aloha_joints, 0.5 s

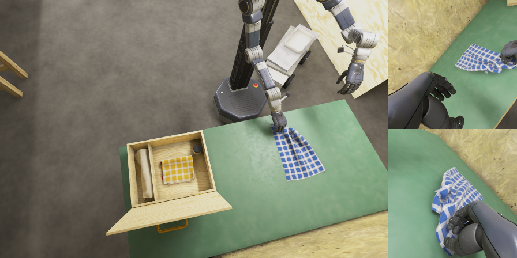R joints -23 25 25 64 3 -46 -19, 605 -106 867, 10 3 -99, 96 25 11, 12, tips 15 32 125, 21 60 125, 4 60 125, -12 60 122, -27 62 109. L joints 40 58 -57 96 46 -86 15, 552 168 1124, 0 0 -100, -94 33 0, 46, tips 15 -16 124, 21 -77 125, 4 -77 125, -13 -78 122, -28 -80 109. Torso joints 712. Base. Camera 985 -730 2060, -38 9 -92, 24 97 0
[0.696, 1.017, -0.990, 1.676, 0.802, -1.496, 0.257, 0.48, 0.015, -0.016, 0.124, 0.021, -0.077, 0.125, 0.004, -0.077, 0.125, -0.013, -0.078, 0.122, -0.028, -0.080, 0.109, -0.407, 0.440, 0.429, 1.124, 0.045, -0.804, -0.330, 0.13, 0.015, 0.032, 0.125, 0.021, 0.060, 0.125, 0.004, 0.060, 0.125, -0.012, 0.060, 0.122, -0.027, 0.062, 0.109, 0.712, 0.000, 0.000, 0.000]

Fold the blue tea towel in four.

[0.695, 1.018, -0.989, 1.676, 0.803, -1.497, 0.257, 0.48, 0.015, -0.016, 0.124, 0.021, -0.078, 0.125, 0.004, -0.078, 0.125, -0.013, -0.078, 0.122, -0.027, -0.079, 0.109, -0.406, 0.437, 0.430, 1.120, 0.048, -0.801, -0.333, 0.16, 0.016, 0.029, 0.125, 0.021, 0.060, 0.125, 0.004, 0.060, 0.125, -0.012, 0.061, 0.122, -0.027, 0.062, 0.109, 0.712, -0.021, 0.000, 0.000]
